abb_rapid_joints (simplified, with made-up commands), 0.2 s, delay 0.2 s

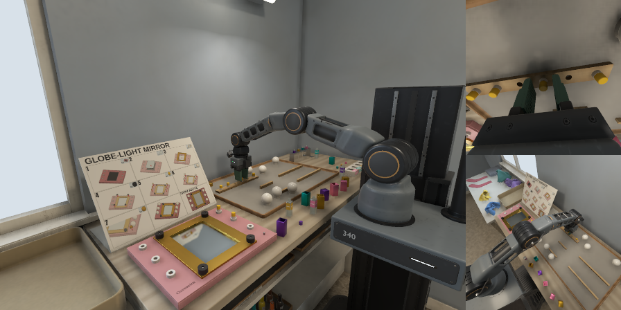R joints 93 66 49 0 65 -3, 33 -620 40, 1 0 -100, -100 0 -1, 32. Torso joints 499. Base. Camera 847 174 450, -67 -70 -25, -72 70 -3
MoveAbsJ [92.6,66.0,48.9,0.4,65.2,-2.7], v10, fine, tool0;
g_MoveTo 32.2;
Set_torso [498.5];
Set_base [0.0,0.0,0.0];

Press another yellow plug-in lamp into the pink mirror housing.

MoveAbsJ [92.6,66.8,48.7,0.4,64.6,-2.7], v20, fine, tool0;
g_MoveTo 0.2;
